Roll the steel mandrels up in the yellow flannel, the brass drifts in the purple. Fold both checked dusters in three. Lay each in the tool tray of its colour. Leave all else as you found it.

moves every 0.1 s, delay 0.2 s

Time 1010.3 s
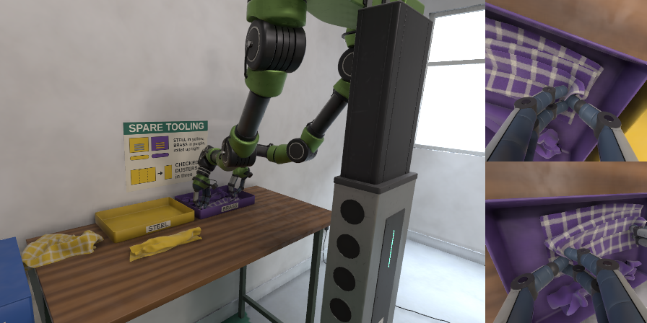C512 R493615593471592474430461440000t500495645i512506646m488498645e564547542 L458619560500599512444510418000t500506646i512494648m488499646e499543489

Lm500517490
Lt500476485
hold
hold
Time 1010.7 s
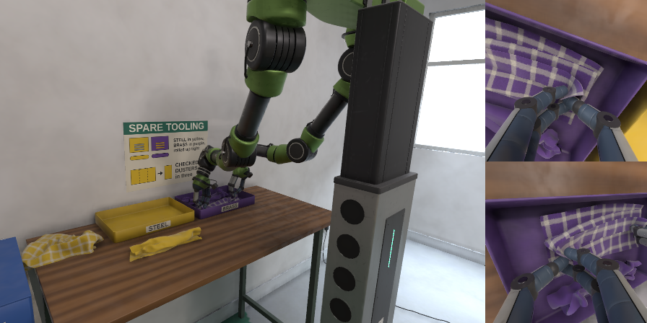C512 R493615593471592474430461440000t500495645i512506646m488498645e564547542 L458619560500599512444510418000t500503644i512494648m488501646e499543489

hold
hold
hold
hold
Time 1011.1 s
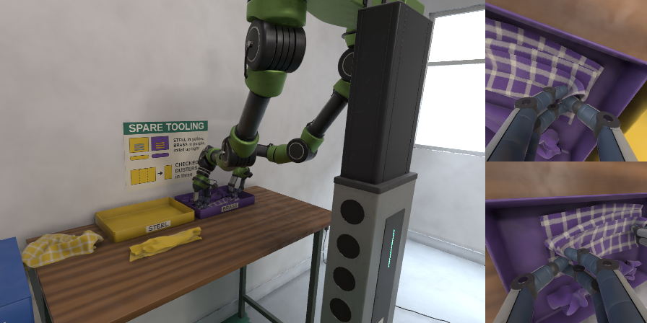C512 R493615593471592474430461440000t500495645i512506646m488498645e564547542 L458619560500599512444510418000t500502644i512494648m488501646e499543489

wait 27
R501498499 L500498498501501498500
R501496499500499500500 L500496498501502496500
R501494498501498500500 L499493497502503493500
R501493498 L499491497503504491500
R501492498502498500500 L499490497503505490500
R502492498502498500500 L498489497504506490500
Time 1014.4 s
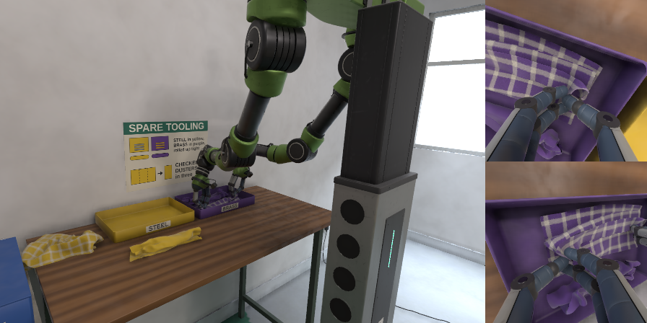C512 R493613593471592474431461439000t500495645i512506646m488498645e564548542 L457618559507599513442515420000t500502644i512494648m488501646e498543488

R502491498501497500500 L499488498504507492500
R502492498501497500500 L499488498505507493500
R501492498501497500500 L500488498506507495500
R502492498501497501500 L500488498507508496500
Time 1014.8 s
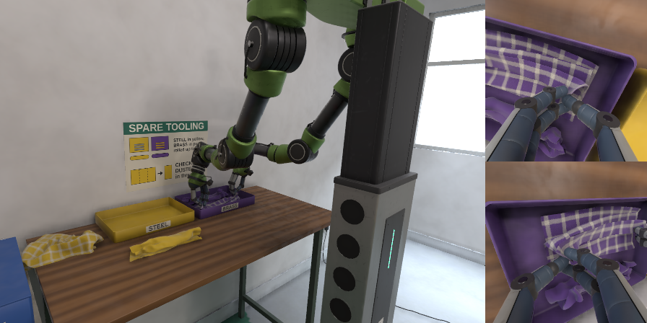C512 R494611593472593475433462436000t500495645i512506646m488498645e565548541 L457614559518597516439524425000t500502644i512494648m488501646e496544486

R502492498501497501500 L500488498507509496500
R502491499501497501500 L499487498507509497500
R501492499 L500488498506508497500
R501494499500498501500 L500489498505508498500
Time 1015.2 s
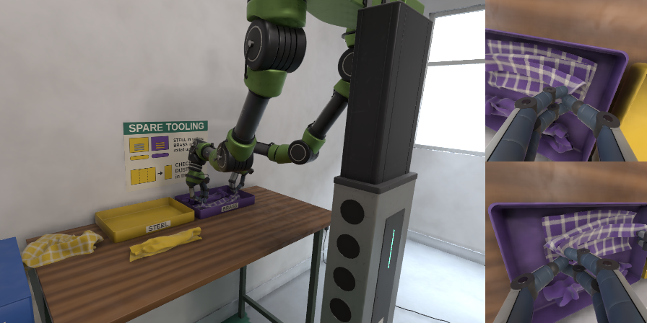C512 R494609593472593475435462434000t500495645i512506646m488498645e565549540 L457611559523595521434531432000t500502644i512494648m488501646e496546482

R501495499500498501500 L501491499505506499500
L500494499504505499500
hold
hold
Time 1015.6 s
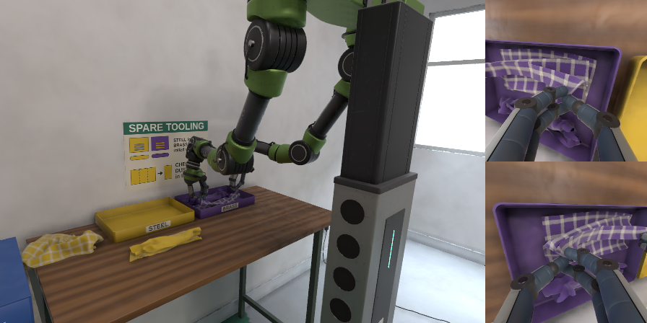C512 R494607593472592475437462432000t500495645i512506646m488498645e566549540 L457608559527593524430537439000t500502644i512494648m488501646e496548479

L501498499
hold
hold
hold
hold
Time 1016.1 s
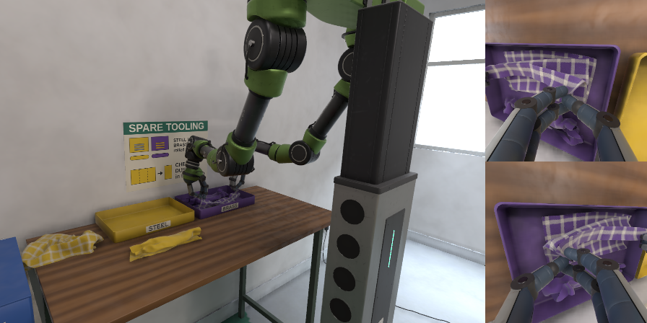C512 R494607593472592474437462432000t500495645i512506646m488498645e566549540 L457607559528593525429538441000t500502644i512494648m488501646e496548479

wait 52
R502500497501500499500 L501500499
R504501494501501499500 L501501499
R506504491501502498500 L502502499
R508506490502502497500 L502502498
R508507490502502497500 L503502498
R507508491502502496500 L503502499
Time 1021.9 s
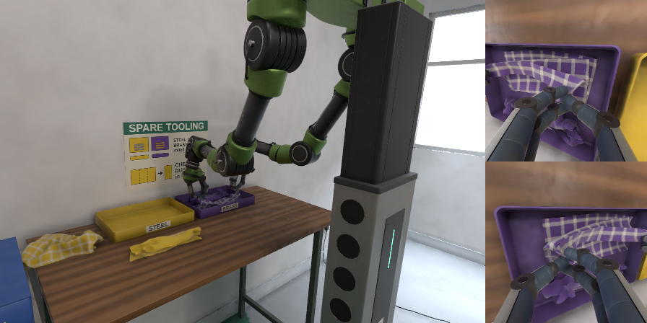C512 R495608591473593476435464433000t500495645i512506646m488498645e567550538 L457608559528593525429538441000t500502644i512494648m488501646e496548479

R505509492502503497500 L502502499
R503509494502503496500 L502502500
R502509497502503496500 L502502500
R501509498502503496500 L502502501
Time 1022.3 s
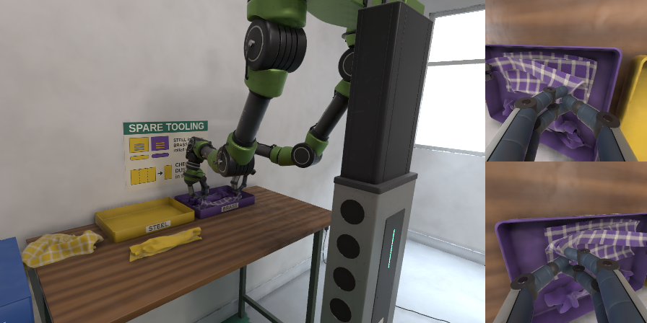C512 R497611588476595478433467434000t500495645i512506646m488498645e568551536 L458609558528593525429538441000t500502644i512494648m488501646e496548479

R501509499502503497500 L502502501
R500509499503503497500 L501502501
R500509500503503496500 L501502501
R499509500503503496500 L502502501
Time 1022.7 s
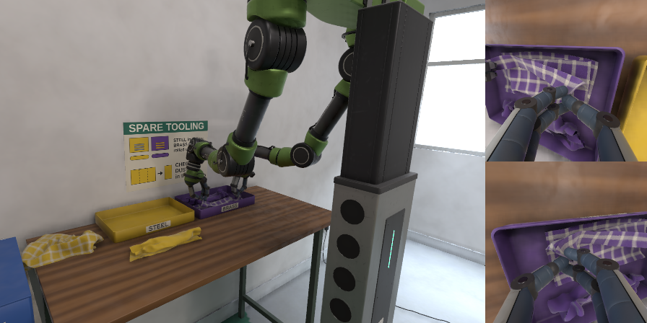C512 R497614588479596481429472435000t500495645i512506646m488498645e566551536 L458610559528593525429538441000t500502644i512494648m488501646e497548479

R499509501502502496500 L502501502
R499508501502502497500 L502501502
R499506501502502498500
R500505500
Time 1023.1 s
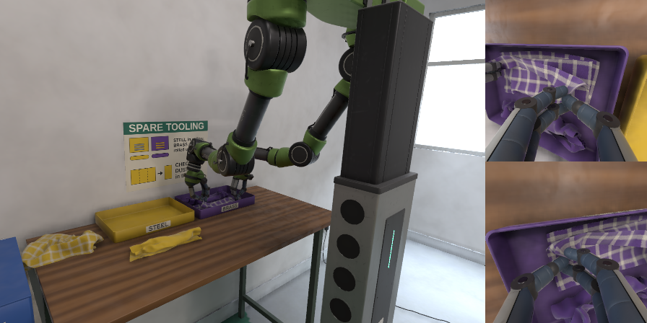C512 R497617588483597484426477437000t500495645i512506646m488498645e564549537 L459610560528593525429538441000t500502644i512494648m488501646e496548480

R501502499501501499500 L501500500
R501501499
hold
hold
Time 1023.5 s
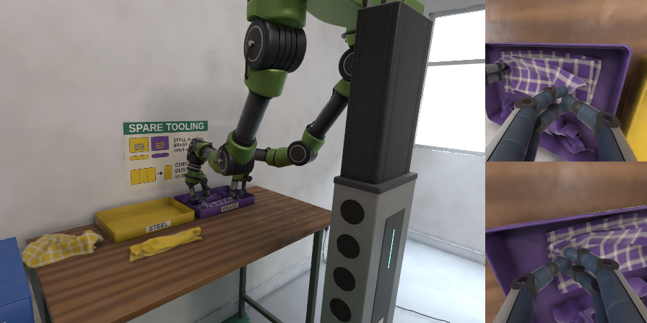C512 R497619589484598486425479437000t500495645i512506646m488498645e563549537 L459611560528593525429538441000t500502644i512494648m488501646e496548480

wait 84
Rt500520488i500484492m500489493
R500498500t500504496i500498497m500504499
R500498501t500486500i500513500m500520501
R500498501501501499500t500483501i500514500m500517501
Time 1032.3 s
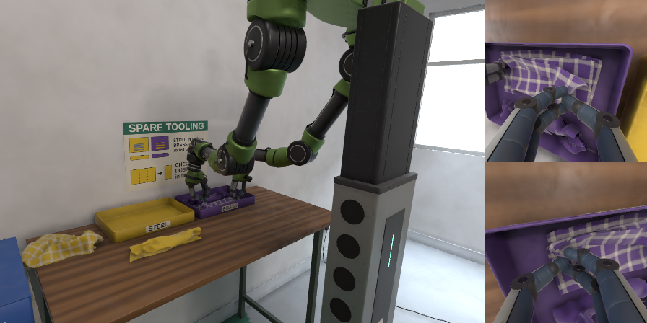C512 R497619589484598486425479438000t500495644i512506646m488500645e563549537 L459611560528593525429538441000t500502644i512494648m488501646e496548480

R501498502t500480502i500518501m500516502
R500497501t500490501i500510501m500511501
R500497502500501499500i500504500
hold
